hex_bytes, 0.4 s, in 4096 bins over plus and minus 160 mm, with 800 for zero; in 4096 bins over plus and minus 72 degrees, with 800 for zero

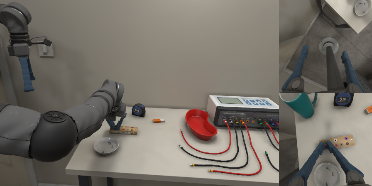R -103 489 760, -2 88 47, 99 7 -8, 8. L -442 272 729, 0 100 0, 43 0 -90, 124. Camera 1347, 1 39 92, 100 -2 0

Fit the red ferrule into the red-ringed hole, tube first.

7867FB6DA7E47867FEE73800800800800800800000
